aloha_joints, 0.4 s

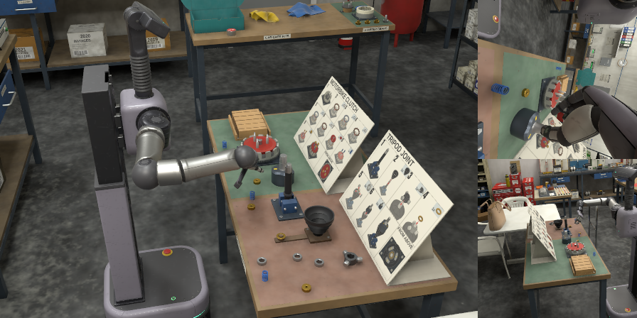R joints 79 104 104 111 -35 -67 -128, 396 -300 133, 65 26 -71, -34 94 3, 11, tips 12 22 105, 13 57 106, 6 36 62, -8 34 55. Torso joints 666. Base. Camera 48 -1839 1123, 15 84 -52, 98 -19 -2
[1.376, 1.816, 1.822, 1.937, -0.603, -1.176, -2.226, 0.14, 0.012, 0.022, 0.105, 0.013, 0.057, 0.106, 0.006, 0.036, 0.062, -0.008, 0.034, 0.055, 0.666, 0.000, 0.000, 0.000]

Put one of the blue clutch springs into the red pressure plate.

[1.376, 1.816, 1.821, 1.937, -0.603, -1.176, -2.228, 0.14, 0.012, 0.022, 0.105, 0.013, 0.056, 0.106, 0.005, 0.036, 0.062, -0.008, 0.034, 0.055, 0.666, -0.003, -0.012, -0.026]
